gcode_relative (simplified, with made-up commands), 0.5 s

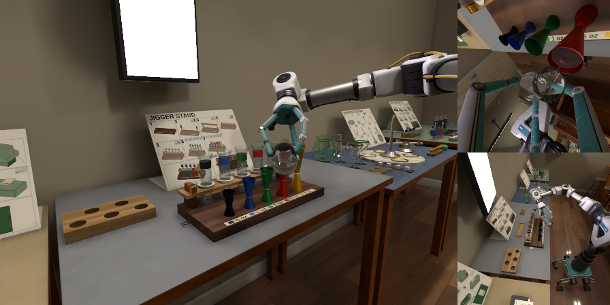R 472 -206 172, -46 66 -59, -76 -64 -11, 51, tips 0 -43 201, 21 17 201, -19 16 202. Base. Camera 145 302 308, 71 -67 -21, -69 -73 -3

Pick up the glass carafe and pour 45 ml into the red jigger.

G91 G1 X0.0 Y0.0 Z0.0 A0.0 B0.0 C0.0 S36.0
